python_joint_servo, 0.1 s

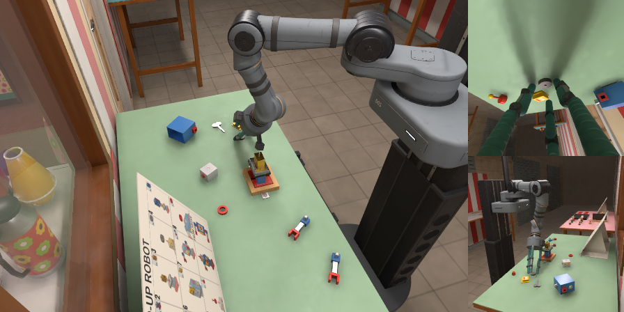R joints 36 -7 85 121 -164 68 154, 420 -378 26, 13 -61 -78, 77 56 -31, 48. Torso joints 912. Base. Camera 698 568 881, -18 -69 -71, -96 28 -3
arm.servo_j([0.622, -0.124, 1.477, 2.104, -2.870, 1.184, 2.692])
arm.gripper.move(0.048)
torso.move(0.912)
base.move(0.000, 0.000, 0.000)

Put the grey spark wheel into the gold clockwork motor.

arm.servo_j([0.621, -0.123, 1.481, 2.098, -2.869, 1.182, 2.690])
arm.gripper.move(0.008)
